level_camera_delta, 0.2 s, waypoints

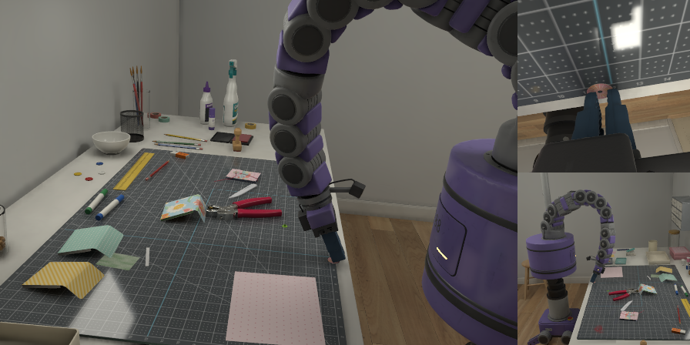R 203 500 872, 44 90 -4, 8 1 100, 9. Base. Camera 524, 3 35 93, 100 -7 0

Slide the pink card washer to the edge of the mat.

R504502500500500500501 B500500500
